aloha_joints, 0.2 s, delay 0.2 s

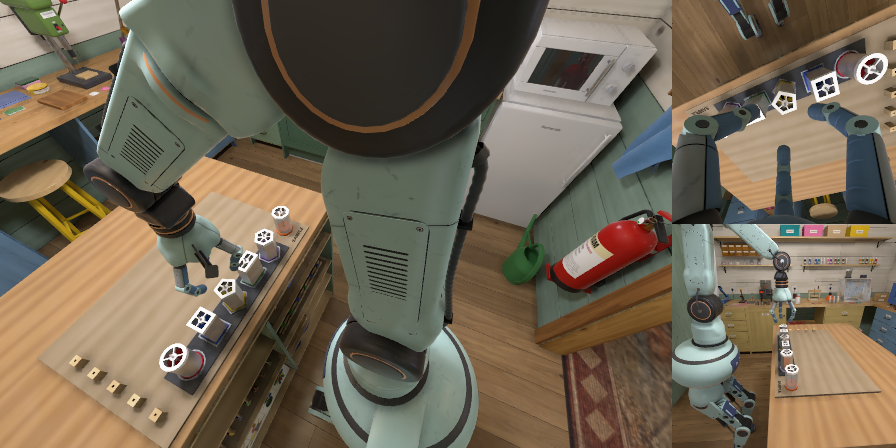R joints -2 -4 126 0 51 -35, 329 10 204, 0 0 -100, 80 59 0, 63, tips 0 -39 146, 34 19 147, -34 19 146. Torso joints 285. Base. Camera 2 141 669, 24 -57 -78, -92 -39 0
[-0.030, -0.073, 2.194, -0.003, 0.890, -0.605, 0.44, 0.000, -0.039, 0.146, 0.034, 0.019, 0.147, -0.034, 0.019, 0.146, 0.285, 0.000, 0.000, 0.000]

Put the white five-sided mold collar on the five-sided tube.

[-0.036, -0.254, 2.260, -0.004, 1.012, -0.600, 0.44, 0.000, -0.039, 0.146, 0.035, 0.019, 0.146, -0.034, 0.020, 0.146, 0.285, 0.000, 0.000, 0.000]
